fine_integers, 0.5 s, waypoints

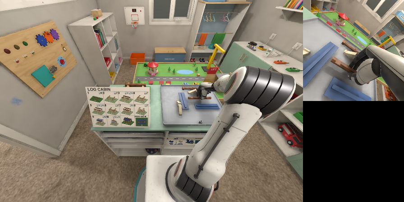R 639 -271 55, 0 0 -100, 100 -1 0, 17, tips 21 48 177, 34 86 178, 9 87 178, -14 58 85, -30 57 76. Base. Head 0 48. Camera 20 155 692, 67 0 -74, 0 -100 0
63912,-27078,5531,22304,22037,-6,1708,2140,4816,17651,3391,8644,17791,937,8665,17799,-1369,5780,8479,-2987,5719,7642,0,0,0,8,8366

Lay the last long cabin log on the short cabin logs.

66526,-15924,8247,22303,22067,-56,245,2306,6258,17243,3271,8030,17614,890,7951,17519,-1437,6042,7951,-3056,5917,7182,-13,-2,0,-13,8361
